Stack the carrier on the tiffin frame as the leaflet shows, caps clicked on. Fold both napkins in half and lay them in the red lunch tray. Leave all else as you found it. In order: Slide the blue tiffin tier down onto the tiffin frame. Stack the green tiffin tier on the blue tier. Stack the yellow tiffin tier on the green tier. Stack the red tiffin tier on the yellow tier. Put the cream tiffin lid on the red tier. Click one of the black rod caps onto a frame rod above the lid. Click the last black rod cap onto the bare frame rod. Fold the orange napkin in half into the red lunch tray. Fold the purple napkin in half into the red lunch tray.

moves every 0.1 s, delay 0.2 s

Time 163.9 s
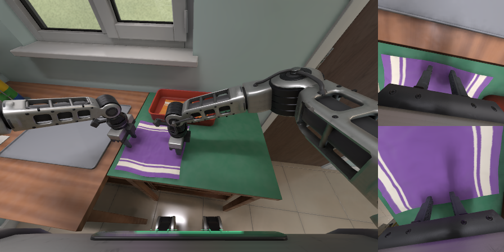C551 R489626322499600500515500599039e555544311 L434626331500600500516500599040e386542285 E500551

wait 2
R500503500500500500495 L500503500500500500495
R500503500500500500490 L500503500500500500490
hold
R501503501500500500492 L500503500500500499493
hold
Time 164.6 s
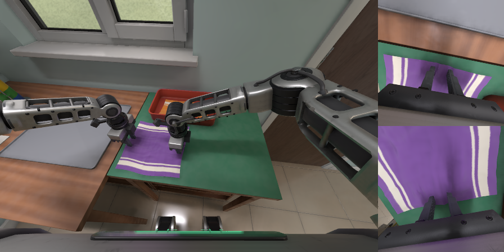C551 R489626322500600500515500599029e555544311 L434626331499600500516500599029e386542285 E500551

R501503501500499500494 L500503500500499500493
hold
R501503501500500500494 L499503500500500500494
hold
R501503501500499499496 L499503501500499500496
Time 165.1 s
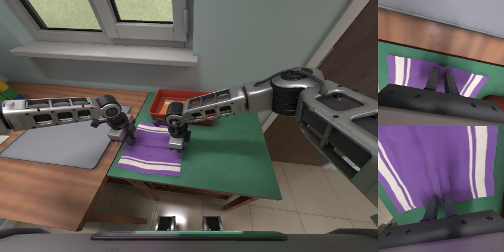C551 R489626322499600500514500599011e555544311 L434626331500600500515500599011e386542285 E500551

hold
R501503500500500500495 L499503500500499500495
hold
hold
R500503500499499500500 L499503500
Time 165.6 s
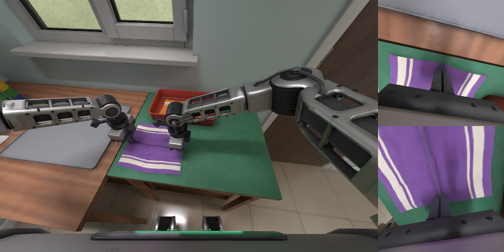C551 R489626322499600500514500599002e555543311 L434626331500600501514500599002e386542285 E500551

hold
R501502500 L499502500
L499502500500499500500
hold
hold
